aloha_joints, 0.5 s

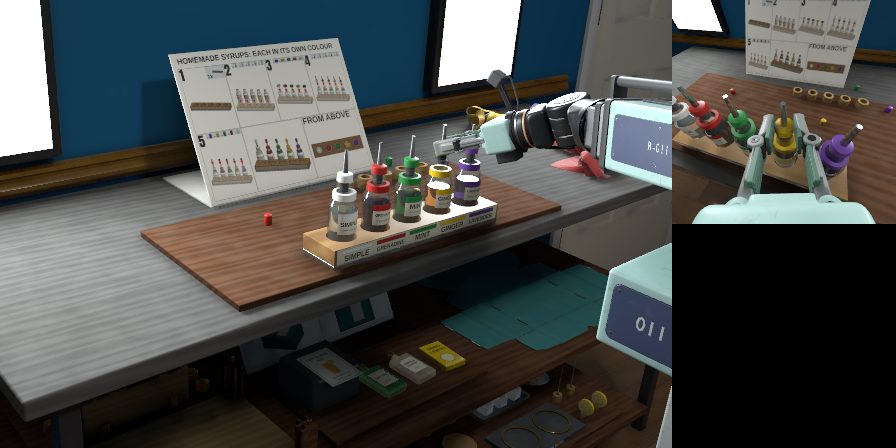R joints 120 80 20 20 68 -46 -82, -137 -628 171, 26 -89 -39, -96 -29 1, 24. Torso joints 655. Base. Camera 900 277 588, -60 -69 -39, -77 64 5
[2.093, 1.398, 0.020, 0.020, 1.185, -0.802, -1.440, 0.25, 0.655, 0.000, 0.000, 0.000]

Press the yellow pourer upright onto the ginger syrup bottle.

[2.091, 1.369, 0.022, 0.022, 1.198, -0.790, -1.468, 0.00, 0.655, 0.000, 0.000, 0.000]
